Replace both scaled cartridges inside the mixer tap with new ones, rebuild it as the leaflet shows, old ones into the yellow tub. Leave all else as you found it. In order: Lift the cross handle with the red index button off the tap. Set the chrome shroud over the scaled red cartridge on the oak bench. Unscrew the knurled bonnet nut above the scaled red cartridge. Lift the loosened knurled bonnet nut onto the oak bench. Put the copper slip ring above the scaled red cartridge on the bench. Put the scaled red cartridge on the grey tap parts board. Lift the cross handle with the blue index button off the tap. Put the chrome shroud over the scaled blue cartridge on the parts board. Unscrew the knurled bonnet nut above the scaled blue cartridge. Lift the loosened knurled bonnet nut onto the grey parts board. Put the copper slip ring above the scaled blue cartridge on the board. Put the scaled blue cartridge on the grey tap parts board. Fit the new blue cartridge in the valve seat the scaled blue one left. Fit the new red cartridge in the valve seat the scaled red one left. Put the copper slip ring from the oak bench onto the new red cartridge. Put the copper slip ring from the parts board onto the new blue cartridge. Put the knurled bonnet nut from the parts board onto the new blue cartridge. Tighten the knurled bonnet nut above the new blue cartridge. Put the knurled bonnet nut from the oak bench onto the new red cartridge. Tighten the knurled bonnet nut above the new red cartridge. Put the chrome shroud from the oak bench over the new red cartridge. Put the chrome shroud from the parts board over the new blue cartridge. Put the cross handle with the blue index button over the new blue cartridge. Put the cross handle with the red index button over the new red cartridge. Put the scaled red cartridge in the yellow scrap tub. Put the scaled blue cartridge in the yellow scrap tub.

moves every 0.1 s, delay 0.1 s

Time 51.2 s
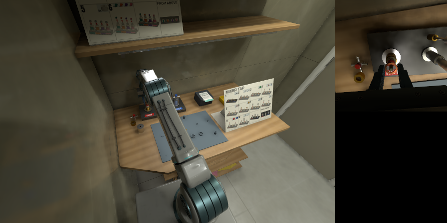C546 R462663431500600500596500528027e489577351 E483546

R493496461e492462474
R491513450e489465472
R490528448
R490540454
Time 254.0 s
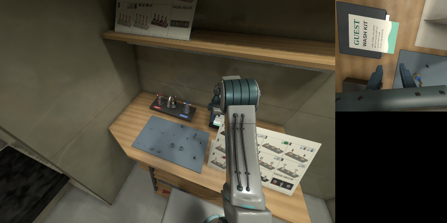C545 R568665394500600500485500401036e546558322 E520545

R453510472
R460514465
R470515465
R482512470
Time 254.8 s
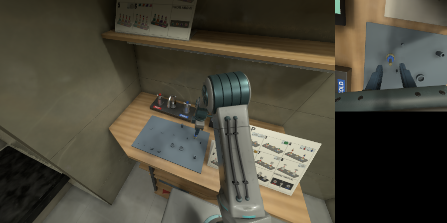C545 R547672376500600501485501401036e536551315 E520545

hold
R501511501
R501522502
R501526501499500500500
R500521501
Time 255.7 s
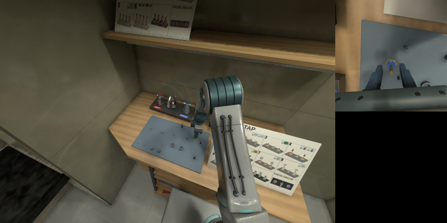C545 R547682377500600500485500401036e536557321 E520545

hold
hold
hold
R500499500
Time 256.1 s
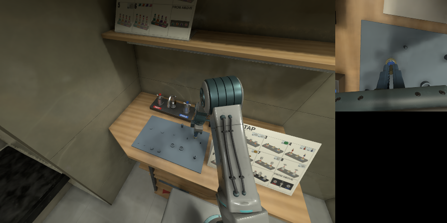C545 R547682377500600500485500401007e536556321 E520545

R500492500
R500484500
R501474502
R501468505
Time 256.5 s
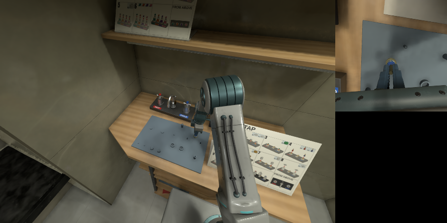C545 R547678377500600500485500401007e536553318 E520545

R506463516
R512462527
R522467536
R529475538
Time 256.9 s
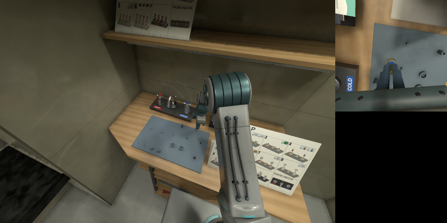C545 R550663384500600500485500401007e538552317 E520545

R539483534
R546488527
R552492517
R554495510
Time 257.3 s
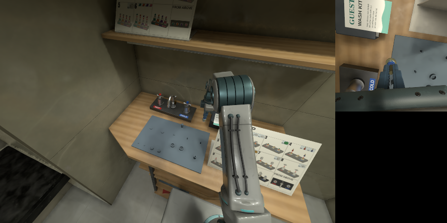C545 R566657396500600499485499401007e547558322 E520545

R555497502
R556498497
R555499490
R554500486
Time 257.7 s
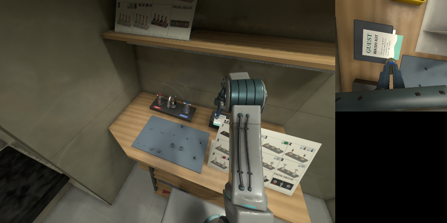C545 R588656397500600499485499401007e558560323 E520545

R553502482
R552504480
R551507477
R549511476
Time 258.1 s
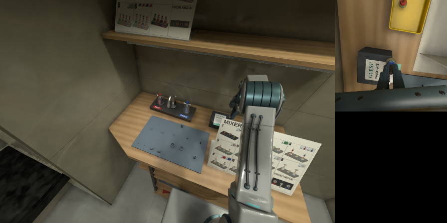C545 R609657390500600500485500401007e569561321 E520545

R546517476
R541522478
R530522483
R518518489
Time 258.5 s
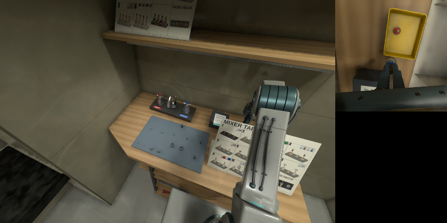C545 R627664380499600499485499401007e579564320 E520545

R507511495
R502504498
hold
hold
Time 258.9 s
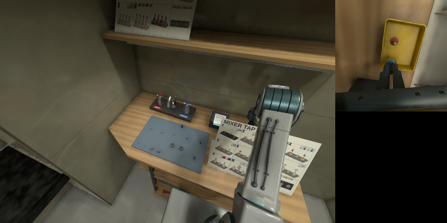C545 R630668378500600499485499401007e580566320 E520545

hold
R503507499
R505515498
R504524498
R502527499501500500500
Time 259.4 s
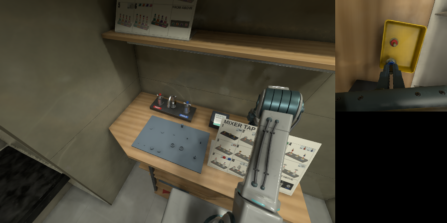C545 R631672378500600499485499401007e582568321 E520545

R500525500
R500522500
R500516500
R499512499
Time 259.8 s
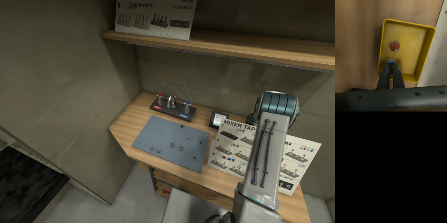C545 R631681378500600500485500401007e584573323 E520545

R500505500
hold
hold
R500503500500500500525
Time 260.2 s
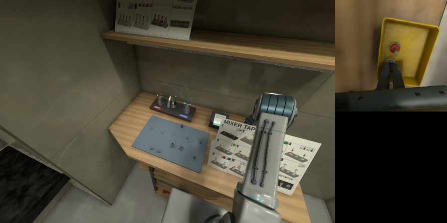C545 R631683378500600500485500401007e584574324 E520545

hold
hold
hold
R500498499
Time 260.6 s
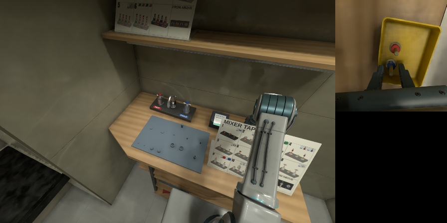C545 R631684378500600500485500401032e584574324 E520545

R500490500
R500482500
R499476500
R499476500500500500528
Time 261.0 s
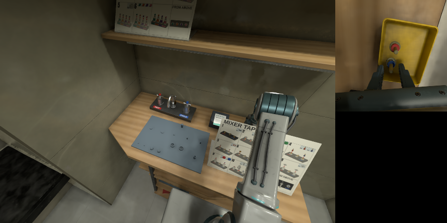C545 R631679378500600500485500401032e583570322 E520545

R497475504
R495476507
R494479507
R495484506
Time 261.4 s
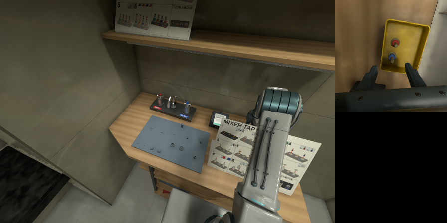C545 R630670379500600500485500401060e580566321 E520545

R497491503
hold
R500500500
hold
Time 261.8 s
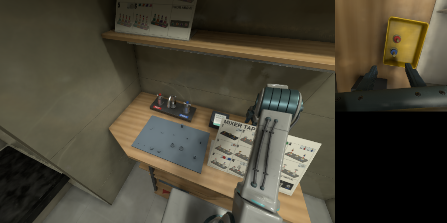C545 R629666381500600500485500401060e580565321 E520545

hold
R488496506
R475493512
R460490519
R452491522499500500540
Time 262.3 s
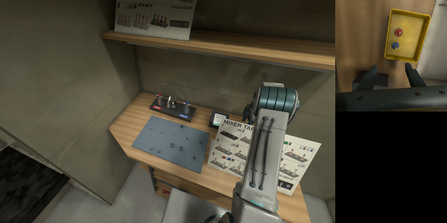C545 R618664386500600500485500401062e575564322 E520545

R447492525499500500540
R446494524500500500533
R445495521
R444495517
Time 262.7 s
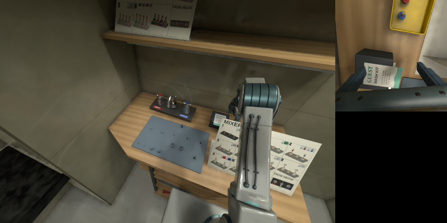C545 R599661394500600500485500401110e563563324 E520545

R443494513
R442494507
R442492500
R442491493
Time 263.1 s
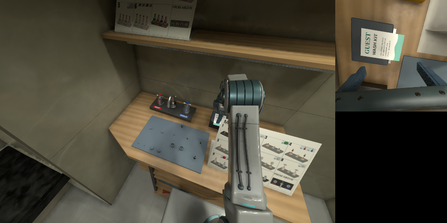C545 R576659398500600500485500401110e550560324 E520545

R444489486
R446488479
R450486472
R454485466
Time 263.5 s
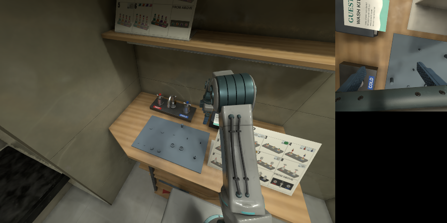C545 R554654390500600500485500401110e539551316 E520545

R461484460
R468484458499499500500
R478486463
R487490472
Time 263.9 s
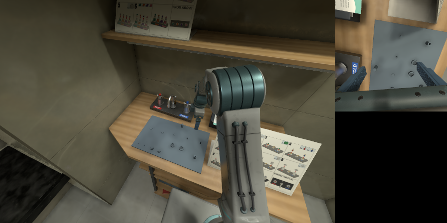C545 R541648375500600500485500401110e533540303 E520545

R495495485
hold
R500500500
hold
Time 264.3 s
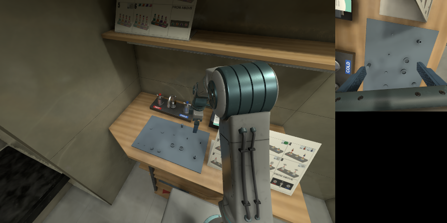C545 R539647371500600500485500401110e533538299 E520545

hold
hold
hold
hold
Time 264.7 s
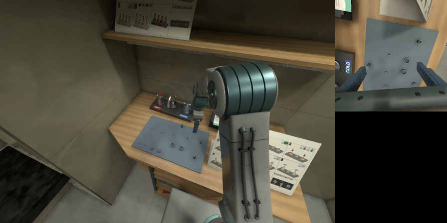C545 R539647371500600500485500401110e533538299 E520545

hold
hold
hold
hold
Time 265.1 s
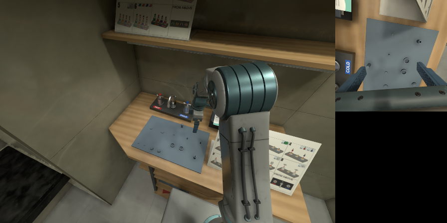C545 R539647371500600500485500401110e533538299 E520545

done
